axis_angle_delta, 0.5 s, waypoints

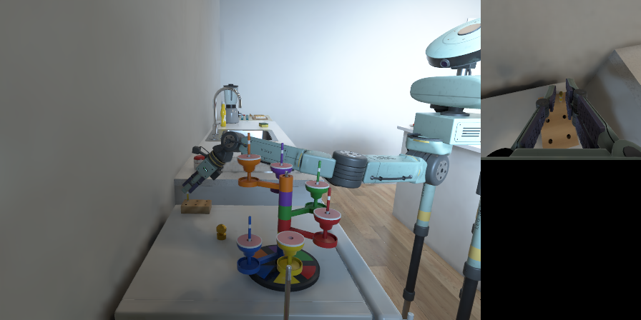R 1042 -42 931, 68 -18 -71, -25 -97 0, 17. Base. Camera 867 972 1292, -1 -97 -25, -100 1 0

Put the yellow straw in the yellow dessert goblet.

position: -0.1 -0.1 -1.2; rotation: -0.83 -0.25 -0.49 0.1
base: 0.0 0.0 0.0
